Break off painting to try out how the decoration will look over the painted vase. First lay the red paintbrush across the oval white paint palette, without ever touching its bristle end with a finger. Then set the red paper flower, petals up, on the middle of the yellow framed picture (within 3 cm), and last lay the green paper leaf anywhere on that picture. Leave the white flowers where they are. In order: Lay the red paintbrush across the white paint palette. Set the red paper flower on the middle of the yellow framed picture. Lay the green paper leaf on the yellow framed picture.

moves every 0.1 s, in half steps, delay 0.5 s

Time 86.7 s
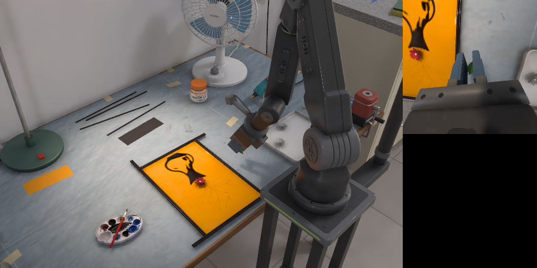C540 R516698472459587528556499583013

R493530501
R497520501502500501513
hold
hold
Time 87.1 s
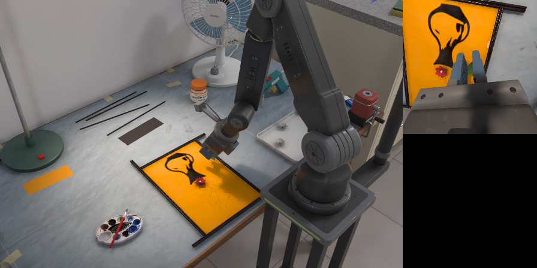C540 R498703468457587525550500586013

hold
hold
hold
R500484500
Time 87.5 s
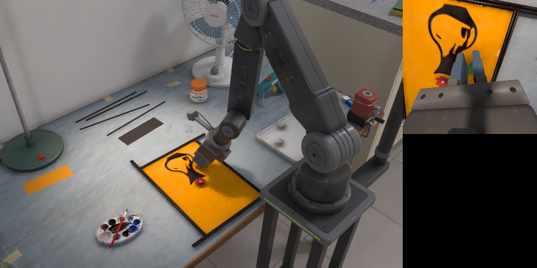C540 R496708468457587525550499587013

R500464500
R506440497
R514424492498500499540
R523424488498500499540
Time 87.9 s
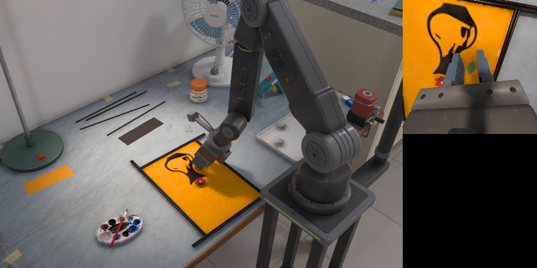C540 R496708468457586526550499587026

R527434485500500500540
R527448485500500500540
R524458486500500500540
R520466488500500500540
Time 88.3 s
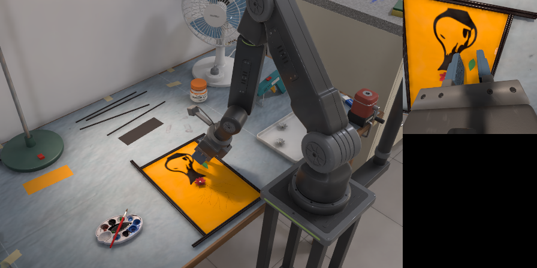C540 R497699468457586525550500587026

R517470491500500500539
R512478495
R506486497
R504494497
